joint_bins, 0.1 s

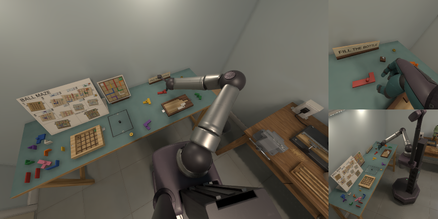R joints 44 70 60 97 60 -48 -60, 661 -33 86, 21 25 -95, 77 -64 0, 14, tips 15 27 124, 15 67 126, 7 44 74, -10 40 66, -21 39 59. Torso joints 718. Base. Camera 11 138 790, 53 -11 -84, -21 -98 0

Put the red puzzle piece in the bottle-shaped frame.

126 131 126 122 128 135 120 37 128 128 128 128 128 128 128 128 128 128 128 128 128 128 128 128 128 128 128
